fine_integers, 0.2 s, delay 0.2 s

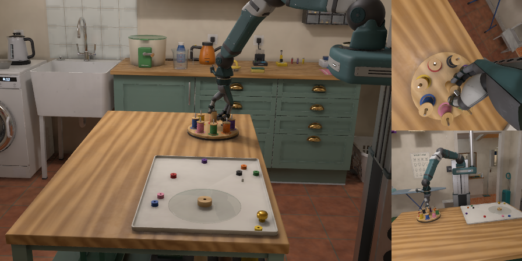R 554 -346 948, 57 19 -80, -76 -25 -60, 31, tips 11 25 123, 26 69 125, 7 73 125. Base. Camera 399 1516 1469, 12 -94 -31, -99 -13 2
55355,-34589,94776,-20873,15042,-4976,3053,1058,2535,12289,2552,6866,12513,710,7311,12470,0,0,0

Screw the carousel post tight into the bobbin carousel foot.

55370,-34358,94554,-17308,19914,-6661,1456,2278,5548,11277,2151,4973,11915,589,5108,11719,0,0,2
